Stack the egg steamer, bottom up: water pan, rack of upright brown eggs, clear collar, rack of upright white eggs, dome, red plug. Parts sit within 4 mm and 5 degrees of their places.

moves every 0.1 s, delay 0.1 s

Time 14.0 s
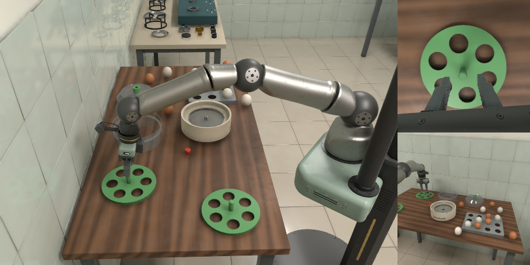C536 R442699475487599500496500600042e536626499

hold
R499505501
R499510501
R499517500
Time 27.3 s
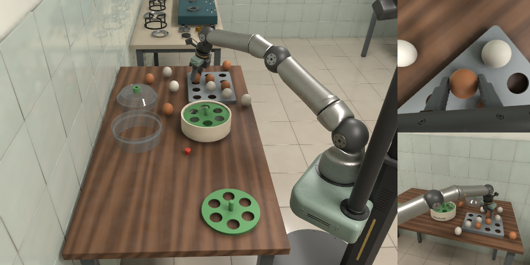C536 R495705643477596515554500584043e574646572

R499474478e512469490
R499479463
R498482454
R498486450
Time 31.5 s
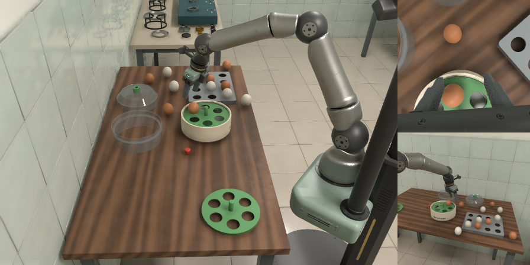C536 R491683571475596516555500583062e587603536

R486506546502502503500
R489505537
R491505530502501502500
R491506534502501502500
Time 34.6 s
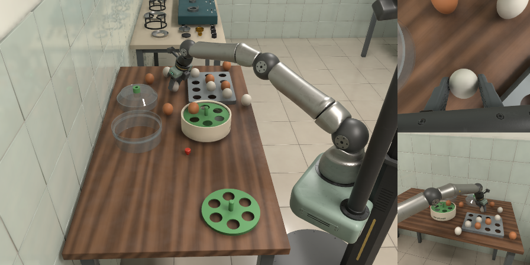C536 R470709630468591525562500579044e562649563

R501487496
R505484483e513472496
R509487467
R513489456
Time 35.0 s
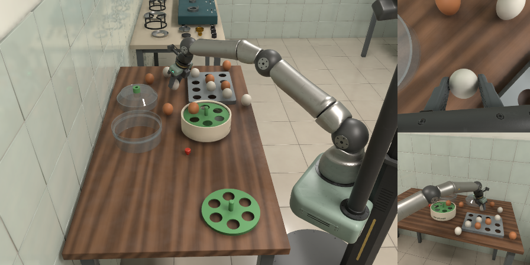C536 R471705627468591525562500579044e565643562

R515495452
R516498451
R515499450
R514500452
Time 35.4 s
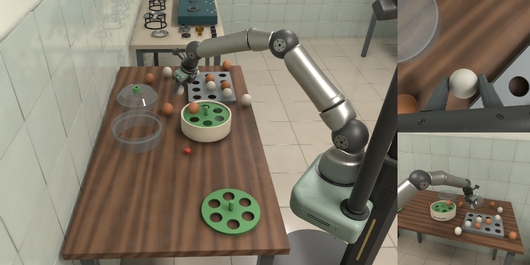C536 R478701607468591526562500579044e574622553

R513501457
R509501468
R505501480
R503501491
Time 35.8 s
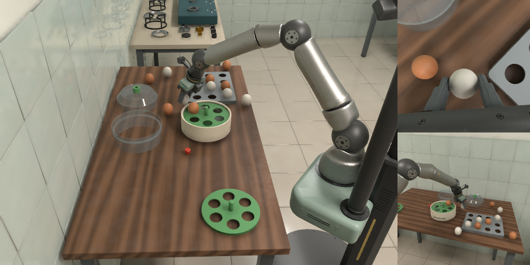C536 R484701588468591525562500579044e579611543

hold
hold
hold
R500506500
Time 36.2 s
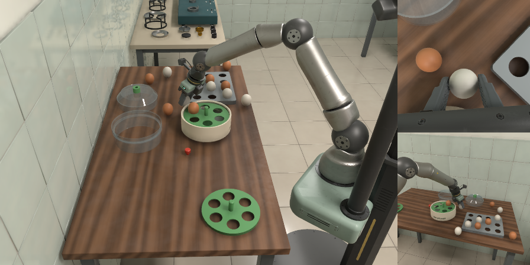C536 R484702586468591525562500579044e579609541

R500512500
R500514500
R500511500
R500509500
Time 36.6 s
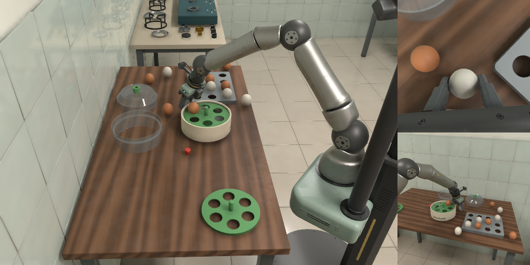C536 R484706586468591525562500579044e578611542

R500508500
R500505500
R500502500500500500507
hold
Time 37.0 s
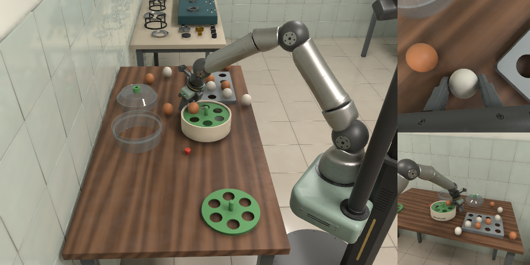C536 R484709586468591525562500579044e577612542

hold
hold
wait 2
R500493500
R500484500
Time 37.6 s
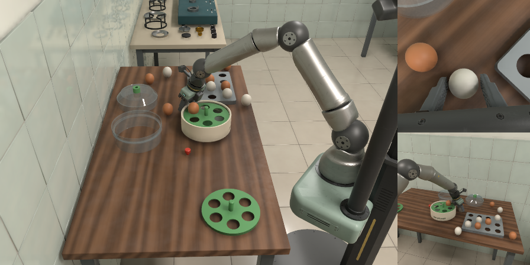C536 R484709586468591525562500579051e577612542

R501474502
R503468505500500500511
R511470518500503501500
R519477533501506501500
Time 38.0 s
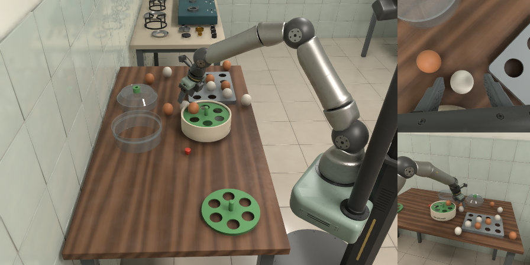C536 R485697588468591525562500578062e580609541

R524487543501507501500
R525494546501508501500
R526499547502510502500e510504515
R526501546502510502500
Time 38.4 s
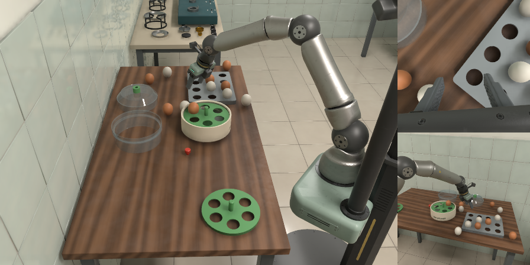C536 R496692607470590531571500570062e586608545

R527501547502509501500
R527503547502509501500
R526504546502509501500
R526503547502510501500
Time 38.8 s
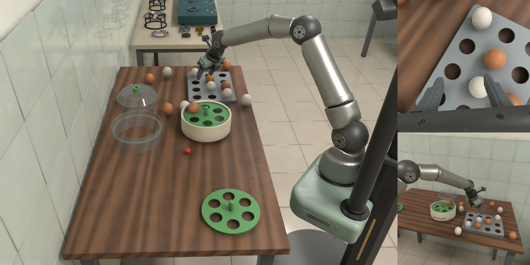C536 R505693626472589536579500561062e589610552

R527503547502510501500
R527503546502509501500
R527504546502509501500
R527504546502509501500
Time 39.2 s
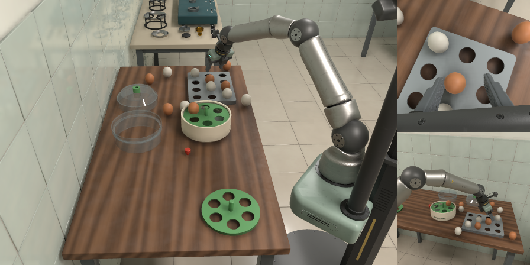C536 R518694650477587543588500547062e590616559

R527503547503509501500
R526503546503509501500
R525504544502509501500
R523503540502507501500
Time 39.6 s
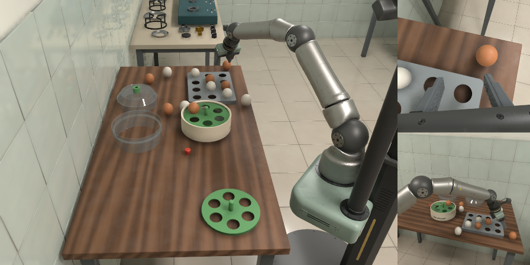C536 R529696670482586549594500534062e591625568

R517502529501504500500
R510501518
R504500508
hold
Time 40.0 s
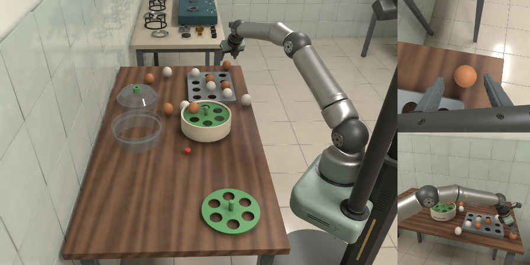C536 R536697682485585550596500529062e591634575

R500500500
hold
hold
hold
R500506501
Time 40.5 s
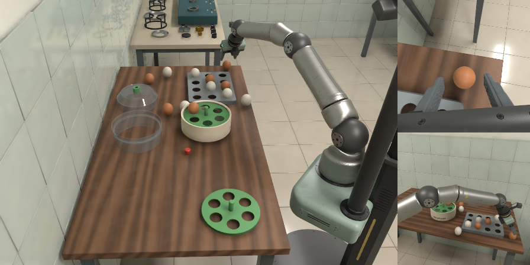C536 R536697682485585550596500529062e591635576

R499512503
R498520505
R498524507
R499522506
